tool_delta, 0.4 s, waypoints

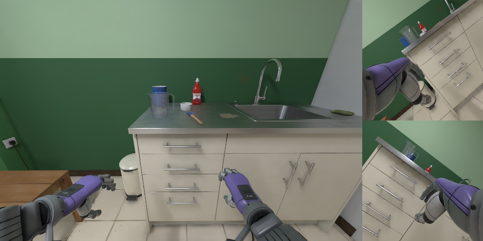R 150 362 312, -3 77 63, -5 -63 77, 42, tips 15 19 125, 21 75 125, 4 76 125, -13 76 122. L -240 362 272, 7 92 39, -17 40 -90, 52, tips 15 -14 124, 21 -80 125, 4 -80 125, -13 -81 122. Base. Head 0 20. Camera 1146, 0 34 94, 100 0 0

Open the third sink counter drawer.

R501501503500500500500t500500500i500500500m500500500r500500500 L499499504499500500501t500500500i500500500m500500500r500500500 B570522504
